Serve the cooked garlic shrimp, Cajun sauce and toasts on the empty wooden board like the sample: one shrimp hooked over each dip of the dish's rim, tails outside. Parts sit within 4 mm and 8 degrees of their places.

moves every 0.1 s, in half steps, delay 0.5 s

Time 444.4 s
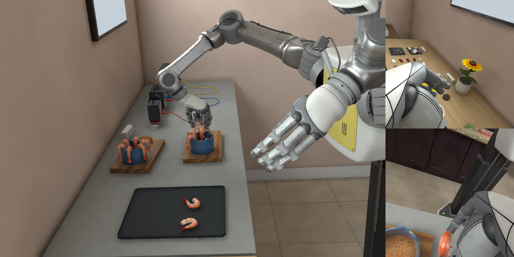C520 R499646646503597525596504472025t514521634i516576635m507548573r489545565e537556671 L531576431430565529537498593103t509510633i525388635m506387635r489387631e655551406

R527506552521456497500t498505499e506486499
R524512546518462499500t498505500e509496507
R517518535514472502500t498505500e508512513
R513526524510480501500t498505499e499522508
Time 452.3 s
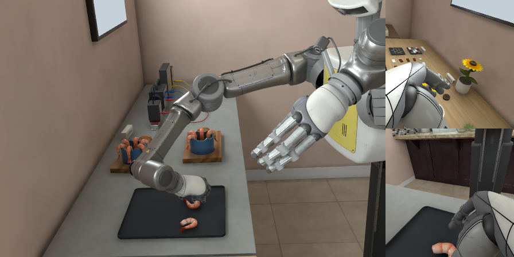C520 R490675559494579560600501508038t512513634i516588635m507547580r489543571e507595583 L531576431430565530537497593103t509510633i525388635m506387635r489387631e655552406

hold
hold
R502510502
R502522502
R502524502
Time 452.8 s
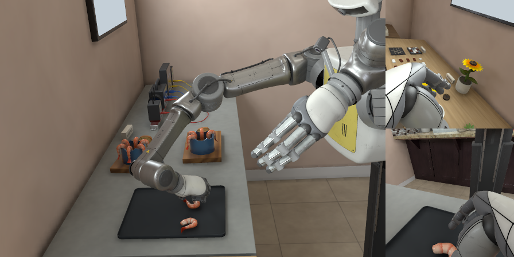C520 R490675559494580560600501508038t512513634i516588635m507547580r489543571e507595583 L531576431430565530537497593103t509510633i525388635m506387635r489387631e655552406

R502518502
R501514504
R501512504
R502510502
R502506500
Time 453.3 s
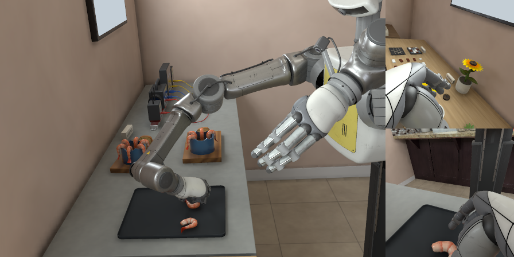C520 R490678559494580560600501508038t512513634i516588635m507547580r489543571e508597583 L531576431430565530537497593103t509510633i525388635m506387635r489387631e655552406

hold
R502500502
Ri500498500
Rt501503500i500495500
